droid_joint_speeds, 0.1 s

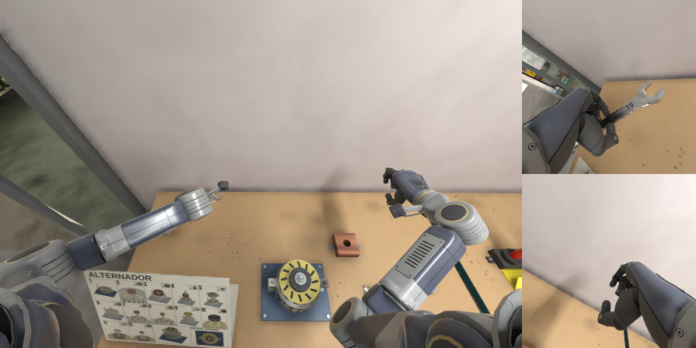R joints 5 14 41 105 35 -72 -46, 495 -391 306, 40 0 -91, 91 -1 40, 17, tips 17 24 107, 17 69 108, 6 43 74, -10 40 66, -21 39 60. L joints 51 53 -106 94 12 -86 100, 486 236 180, 1 2 -100, -73 -68 -2, 6, tips 18 -31 107, 18 -61 109, 6 -44 66, -10 -42 59, -21 -41 53. Torso joints 831. Base. Head 0 50. Camera 111 0 838, 64 0 -77, 0 -100 0

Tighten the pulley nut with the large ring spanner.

[0.00, -0.01, 0.00, -0.01, 0.01, 0.01, -0.01, 0.82, 0.000, 0.000, 0.000, 0.000, 0.000, 0.000, 0.000, 0.000, 0.000, 0.000, 0.000, 0.000, 0.000, 0.000, 0.000, -0.02, 0.17, -0.08, 0.26, 0.07, 0.21, -0.37, 1.00, 0.000, 0.000, 0.000, 0.000, 0.000, 0.000, 0.000, 0.000, 0.000, 0.000, 0.000, 0.000, 0.000, 0.000, 0.000, 0.004, 0.000, 0.000, 0.00, 0.00, 0.00]
